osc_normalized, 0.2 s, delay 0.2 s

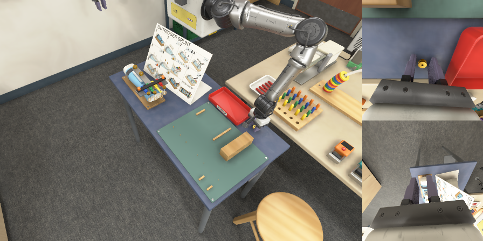R 380 -360 341, 0 0 -100, -100 -1 0, 20. L 114 611 6, 0 0 -100, -25 -97 0, 30. Base. Camera 817 871 927, -38 -46 -80, -77 64 -1

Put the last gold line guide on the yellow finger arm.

[0.000, 0.000, 0.000, 0.000, 0.000, 0.000, 0.57, 0.000, 0.000, 0.000, 0.000, 0.000, 0.000, 1.00, 0.000, 0.000, 0.000]
